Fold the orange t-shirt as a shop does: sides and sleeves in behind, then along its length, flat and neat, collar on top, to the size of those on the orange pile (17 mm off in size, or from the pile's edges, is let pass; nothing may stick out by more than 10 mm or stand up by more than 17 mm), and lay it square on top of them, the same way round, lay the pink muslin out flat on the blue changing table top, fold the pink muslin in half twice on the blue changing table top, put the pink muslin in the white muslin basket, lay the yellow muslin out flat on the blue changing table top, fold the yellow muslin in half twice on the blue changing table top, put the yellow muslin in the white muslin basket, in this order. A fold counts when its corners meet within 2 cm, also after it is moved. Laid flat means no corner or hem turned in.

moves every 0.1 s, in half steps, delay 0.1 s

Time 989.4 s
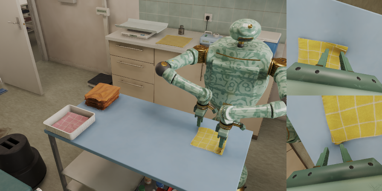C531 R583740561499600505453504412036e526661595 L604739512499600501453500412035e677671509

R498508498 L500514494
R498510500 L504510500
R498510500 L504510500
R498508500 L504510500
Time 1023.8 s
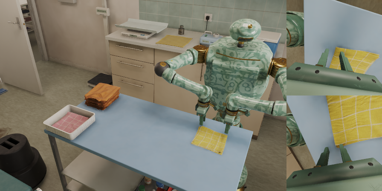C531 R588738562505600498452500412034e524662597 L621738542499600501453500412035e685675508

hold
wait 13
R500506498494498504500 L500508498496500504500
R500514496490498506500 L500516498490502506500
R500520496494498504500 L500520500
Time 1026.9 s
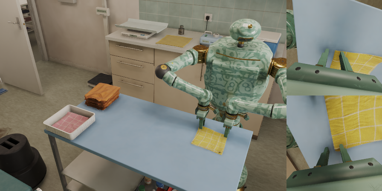C531 R587745561502600494454495411034e525666596 L620746541496600497452495412035e685678509

R500506500 L500506500
hold
R500504500
R500506500
hold
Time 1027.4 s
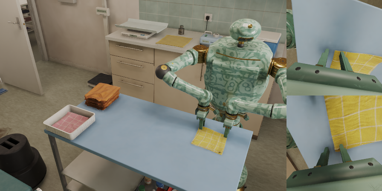C531 R587746560502600493454495412034e526667596 L620746541496600497452495412035e685679509

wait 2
R500504500500500502497 L500504500500498500496
L500506498
R500504498500500500496 L500506498500500498496
R498504496498500500500 L500504498498500498500
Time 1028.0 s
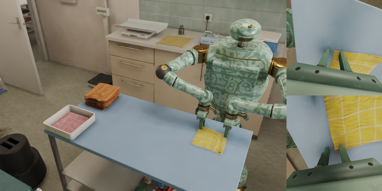C531 R587746560501600493454494412027e526667596 L620746541495600496453494412028e685679509

R498506496498500500496 L500504498498500500496
R498504496 L498506496
R498504496498500502496 L498506496500500500496
R496504496 L498504496498500500500
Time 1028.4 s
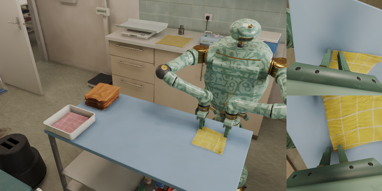C531 R587746559500600492454493412020e526667596 L619746540495600495453493412020e685679509

R498504496 L500506498
R498506496498500500500
hold
hold
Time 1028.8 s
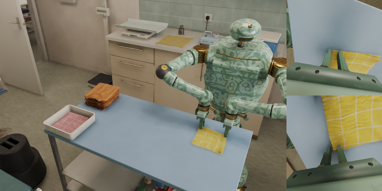C531 R587746559500600491454492412020e526666596 L619746540494600494453492412020e685679509

R498506498500500500496 L500504498500500500496
R498504496
R498504496498500500497 L500506498498500500497
R496504496496500502500 L498506496496500500500
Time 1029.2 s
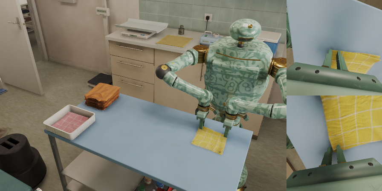C531 R586746559500600491454492412013e526666596 L619746539494600493453491412014e685679509

R496504496496500502496 L498506496496500500496
L498506494
R496504494 L498506494500500500500
hold
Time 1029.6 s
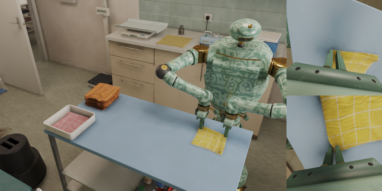C531 R586746558499599489454489412009e526666596 L619746539494599491453489412011e684678509

hold
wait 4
R498504498500500500497
hold
R498504496
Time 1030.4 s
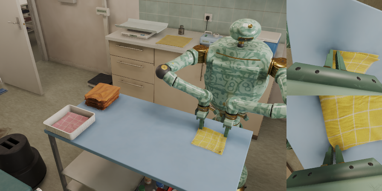C531 R586746558499599489454489412004e526666596 L619746539493599492453490412010e685678509

R496504494
hold
hold
hold
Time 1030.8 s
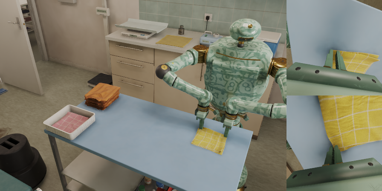C531 R586746557499599489454489412004e526666596 L619746539493599492453490412010e685678509

R498502496
hold
R498504498500500500495
hold
hold
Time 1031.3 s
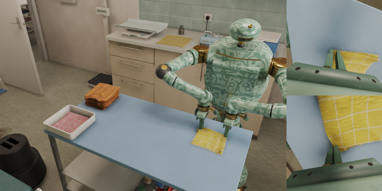C531 R586746557499599489454489412002e526666596 L619746539493599492453490412010e685678509

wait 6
L500506498500500500504
L500504498504500496500
L500504498510500494503
L500502502512500494500
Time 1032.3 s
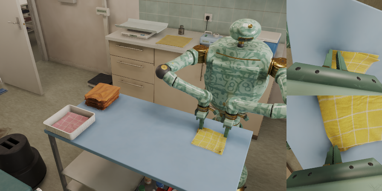C531 R585746557499599488454489412002e526666596 L619746539495600494453492412015e685678509

L502502504510500494506
L504504504
L504502504502500498504
L504502506500500500500
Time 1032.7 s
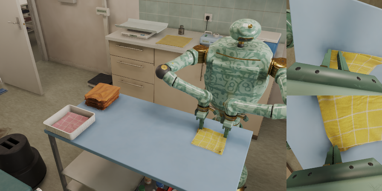C531 R585746557499599488454489412002e526666596 L619746539498600499453499412021e685679509

L502504504
L500504502498500500500
L500502500496500500500
L500502498496500502500
